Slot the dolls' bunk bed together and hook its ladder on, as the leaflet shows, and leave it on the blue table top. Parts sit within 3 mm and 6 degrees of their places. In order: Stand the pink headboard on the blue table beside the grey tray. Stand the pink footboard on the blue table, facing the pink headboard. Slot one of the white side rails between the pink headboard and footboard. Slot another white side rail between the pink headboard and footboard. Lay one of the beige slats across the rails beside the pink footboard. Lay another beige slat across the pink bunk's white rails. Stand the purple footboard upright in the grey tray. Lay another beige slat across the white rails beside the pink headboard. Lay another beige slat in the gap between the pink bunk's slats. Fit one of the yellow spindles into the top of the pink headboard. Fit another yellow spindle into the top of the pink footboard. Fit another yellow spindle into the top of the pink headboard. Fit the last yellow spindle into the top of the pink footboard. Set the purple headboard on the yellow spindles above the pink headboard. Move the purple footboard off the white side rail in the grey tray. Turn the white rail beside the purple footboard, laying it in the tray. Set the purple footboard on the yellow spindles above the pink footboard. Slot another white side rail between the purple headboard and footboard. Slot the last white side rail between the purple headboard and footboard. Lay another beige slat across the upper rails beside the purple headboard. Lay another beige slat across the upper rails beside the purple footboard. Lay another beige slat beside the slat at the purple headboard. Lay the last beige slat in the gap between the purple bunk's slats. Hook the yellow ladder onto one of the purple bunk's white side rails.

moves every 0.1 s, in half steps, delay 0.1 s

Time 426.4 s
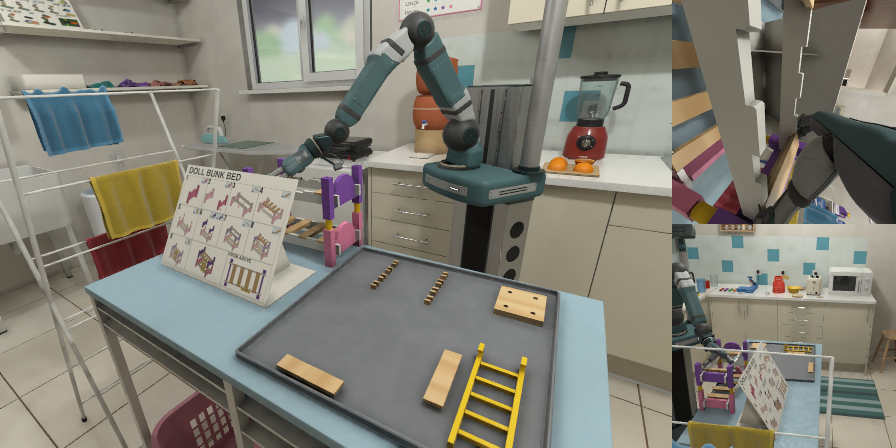C522 R453567510433562541449502414096t510483617i523624614m504613621e560467527

Ri504496503m501494502
Rt497514505i502511491
R499508502i503508493m501493502
Ri504506493
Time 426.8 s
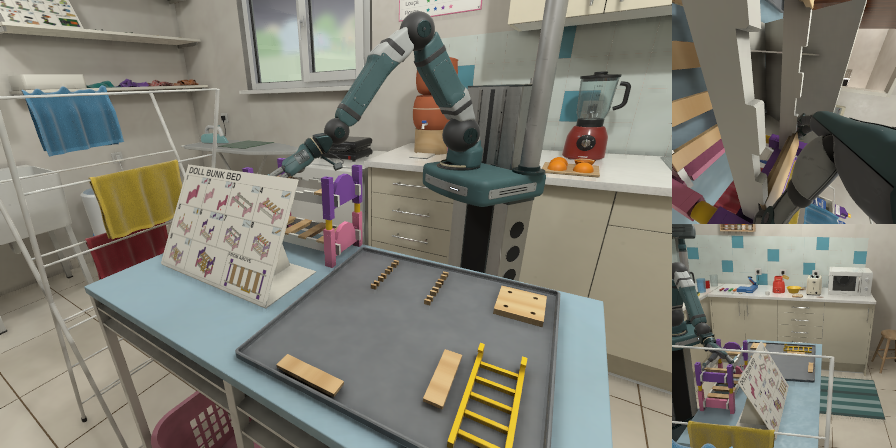C522 R454567510434562541449502414096t509483617i523626612m504614621e560467527

Rt501512504i503506493
Ri501510490m502490502
Rt502511503i499508492
Ri499504496m501490502
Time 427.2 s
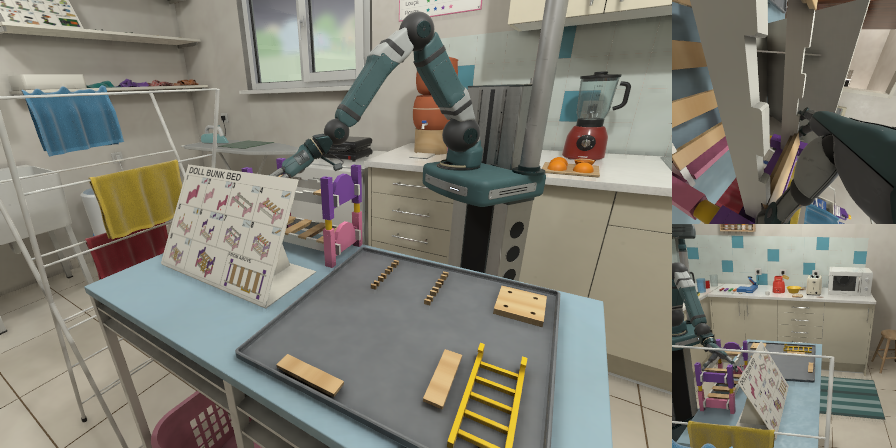C522 R453568510433562541449503414096t507484619i527639600m503615621e560467527

R500504500500500500500
hold
hold
R500502500
R501500498
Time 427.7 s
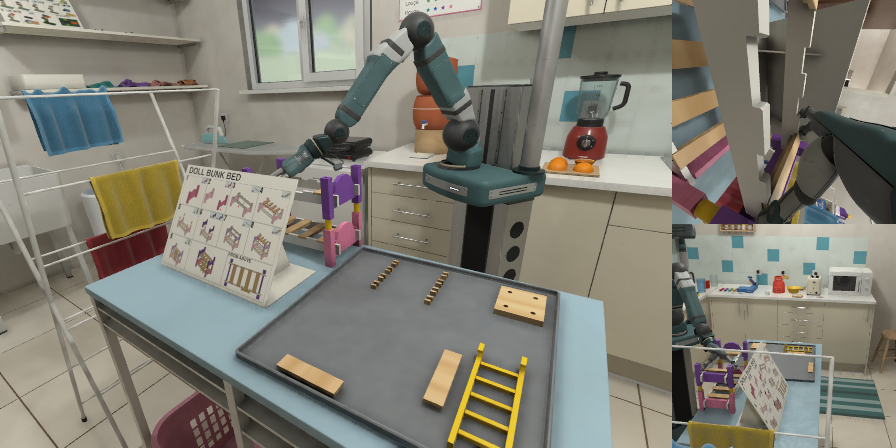C522 R453568510433562542449503414096t508485618i526641597m503616620e560467527

R503500499
hold
hold
R502502496
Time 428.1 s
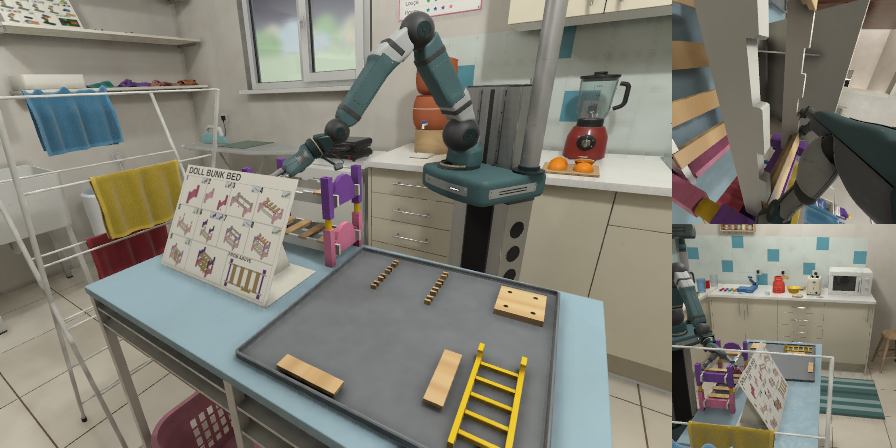C522 R454568510433562542449503414096t508485618i526641597m504616620e560467528

hold
R501504498
hold
R498502499
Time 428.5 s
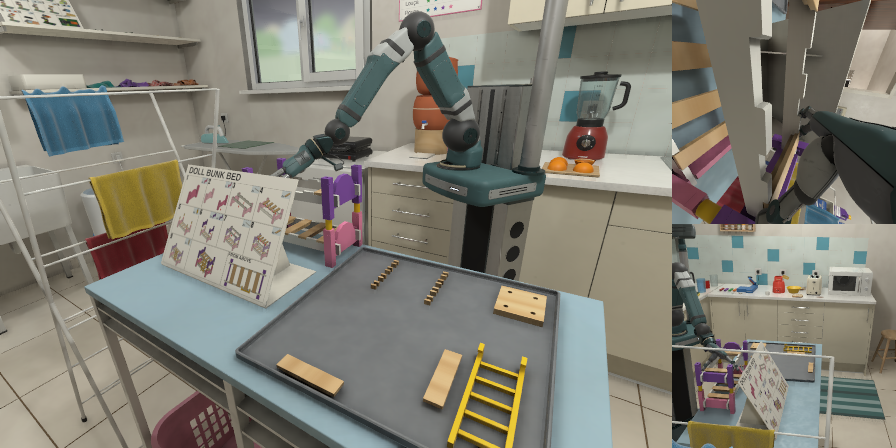C522 R454568510433562541449503414096t508485618i526641597m504616620e560467527

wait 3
Rt501505502m500495501
Rt499500500m500500501
Rt500498499m500502499
Rt500496498m500504497
Rt502489494i499497503m500510491
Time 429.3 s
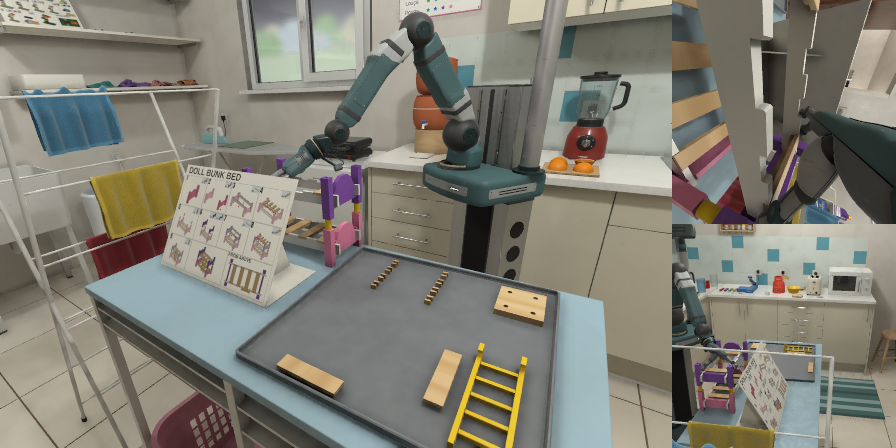C522 R454568510433562541449503414096t507483617i526641597m504618620e559467527

Rt506484489i497494506m500512488
Rt507486491i496492507
Ri497493506m501505496
Rt504496497i498495504
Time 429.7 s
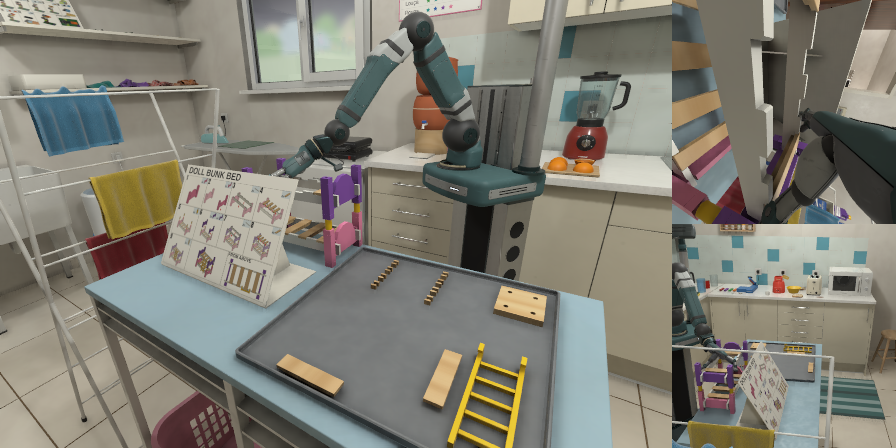C522 R454568510433562541449503414096t512467608i523634604m504630608e559467527

Rt502497498
Rt501498499m500499500
hold
R500498500
hold
R499498502i500499500
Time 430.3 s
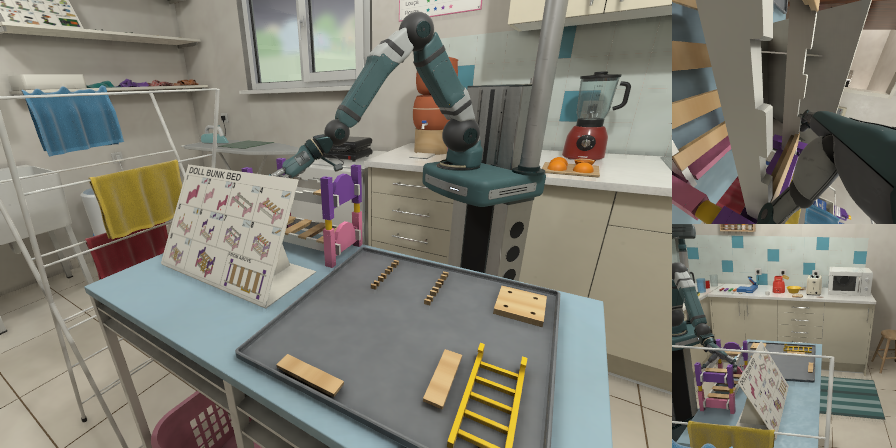C522 R454568510433562541449503414096t515464606i522631607m504630608e560467527

R499498502
R500498500
hold
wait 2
R500476500t500507507i500488510m500489510
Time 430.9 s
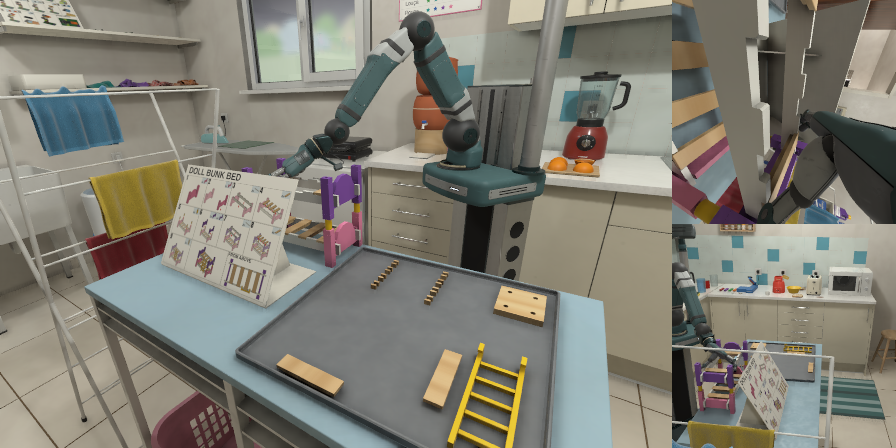C522 R454568510433562542449503414096t515464606i522630607m504630608e560467527

R501452498t500512510
R503440493498500499500i500490508m500490508
R506440481496498498500i499497501m500498500
R513442455493496495500t501497498i500499501m500498501
